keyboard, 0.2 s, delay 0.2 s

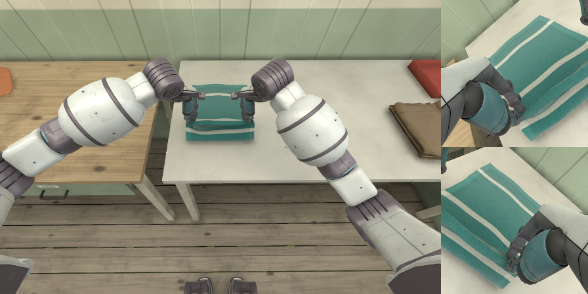R 104 592 500, 3 99 -17, -13 17 98, 0, tips 23 51 152, 30 70 154, 6 67 153. L -116 593 499, -3 98 -17, -13 -17 -98, 0, tips 19 -53 152, 34 -65 154, 5 -67 154. Base. Head 0 58. Camera 705, 0 85 53, 100 0 0

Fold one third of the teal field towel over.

R> f3 w18 k1 L> f3 w18 k1
